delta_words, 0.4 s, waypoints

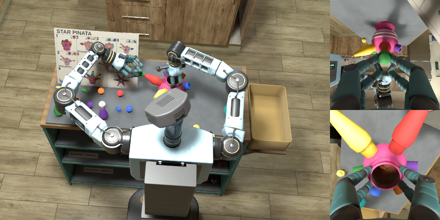R 102 1535 1120, 0 100 1, -27 -1 96, 53, tips 18 -34 131, 19 36 131, -19 36 131, -19 -34 130. L -67 1498 1148, 88 45 -13, 15 0 99, 22, tips 19 18 131, 19 -20 131, -19 -15 130, -19 16 130. Base. Camera 2566, 3 85 52, 100 -4 0

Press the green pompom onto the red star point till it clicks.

R down 6 near 1 tipaway 0 close 15t500511499i502478496m502478496r502519497 L right 6 down 3 close 15t500496499i500504499m500501500r500499500
